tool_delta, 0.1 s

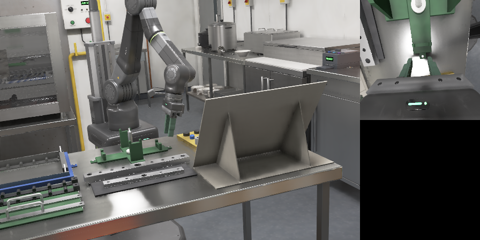R -78 455 1532, -21 98 -7, -33 0 95, 40. Base. Camera 524, -2 26 97, 100 8 0

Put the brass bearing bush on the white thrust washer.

R451497486500491500500 B500500500
